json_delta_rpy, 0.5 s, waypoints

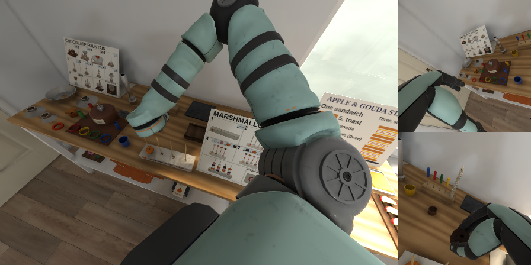R 469 -164 195, 30 14 -94, 42 -91 0, 21, tips 13 22 104, 17 55 105, 4 56 105. L 414 146 519, 0 0 -100, -100 0 0, 81, tips 13 10 103, 18 -89 104, 3 -90 105. Base. Head -39 47. Camera 108 -50 607, 46 -43 -78, -62 -78 6

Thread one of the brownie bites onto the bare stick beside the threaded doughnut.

{"right": {"position": {"x": -12.5, "y": 19.8, "z": -3.3}, "rotation": {"roll": -0.1, "pitch": 0.0, "yaw": -0.1}, "grip": 0.08, "thumb": {"thumb_x": 0.9, "thumb_y": 10.0, "thumb_z": -2.6}, "index": {"index_x": -0.3, "index_y": -6.4, "index_z": -1.6}, "middle": {"middle_x": 0.1, "middle_y": -2.2, "middle_z": -0.7}}, "left": {"position": {"x": -0.3, "y": 0.2, "z": 0.1}}, "base": {"forward": -0.1, "left": -0.2, "turn_left": 0.0}}
